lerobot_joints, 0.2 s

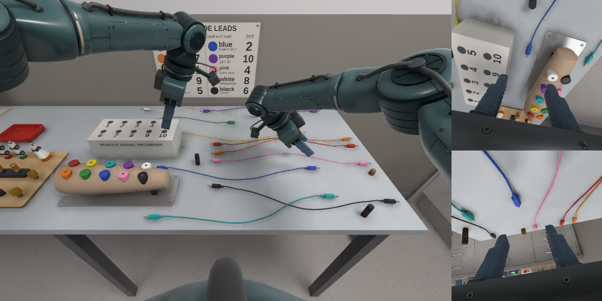R joints 99 7 -130 60 88 -96 -43, 572 -237 93, 0 -72 -69, 100 1 -1, 52. L joints 112 10 -120 61 107 -95 -45, 567 152 193, -2 35 -94, -100 -4 1, 53. Torso joints 331. Base. Head 0 42. Camera 113 0 486, 74 0 -67, 0 -100 0
{"right_j1.pos": 99.4, "right_j2.pos": 7.2, "right_j3.pos": -130.4, "right_j4.pos": 59.5, "right_j5.pos": 87.8, "right_j6.pos": -96.5, "right_j7.pos": -43.2, "right_grip.pos": 47, "left_j1.pos": 111.7, "left_j2.pos": 9.9, "left_j3.pos": -120.1, "left_j4.pos": 60.9, "left_j5.pos": 107.5, "left_j6.pos": -94.6, "left_j7.pos": -44.7, "left_grip.pos": 48, "t1.pos": 331.2, "forward.pos": 0.0, "left.pos": 0.0, "turn_left.pos": 0.0, "pan.pos": 0.1, "tilt.pos": 42.1}

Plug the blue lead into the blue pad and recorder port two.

{"right_j1.pos": 93.6, "right_j2.pos": 7.2, "right_j3.pos": -128.4, "right_j4.pos": 57.1, "right_j5.pos": 83.3, "right_j6.pos": -95.1, "right_j7.pos": -41.4, "right_grip.pos": 25, "left_j1.pos": 111.7, "left_j2.pos": 9.9, "left_j3.pos": -120.1, "left_j4.pos": 60.9, "left_j5.pos": 107.5, "left_j6.pos": -94.5, "left_j7.pos": -44.6, "left_grip.pos": 25, "t1.pos": 331.8, "forward.pos": 0.0, "left.pos": 0.0, "turn_left.pos": 0.0, "pan.pos": 0.0, "tilt.pos": 42.1}
